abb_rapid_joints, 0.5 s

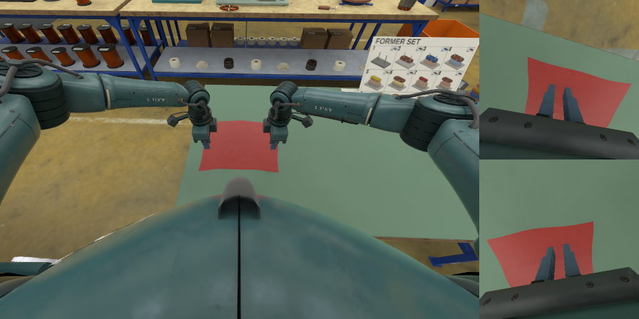R joints 75 25 -96 76 -104 74 -35, 526 -122 910, 5 -1 -100, -100 0 -5, 16. L joints 85 22 -113 75 -91 64 -35, 528 117 911, 4 0 -100, 100 0 4, 16. Torso joints 502. Base. Head 0 55. Camera 101 0 1419, 57 0 -82, 0 -100 0
T_ROB_R: MoveAbsJ [74.6,24.9,-95.6,76.4,-103.6,73.9,-35.4], vmax, fine, tool0;
T_ROB_R: g_MoveTo 16.0;
T_ROB_L: MoveAbsJ [85.0,21.7,-112.6,75.3,-90.5,63.7,-35.2], vmax, fine, tool0;
T_ROB_L: g_MoveTo 15.9;
Set_torso [502.5];
Set_base [0.0,0.0,0.0];
Set_head [-0.1,55.1];

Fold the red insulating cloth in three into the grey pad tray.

T_ROB_R: MoveAbsJ [74.8,22.1,-94.7,69.5,-100.3,75.7,-40.4], vmax, fine, tool0;
T_ROB_L: MoveAbsJ [84.1,19.6,-111.0,68.8,-86.8,66.1,-40.7], vmax, fine, tool0;
Set_head [0.0,55.1];
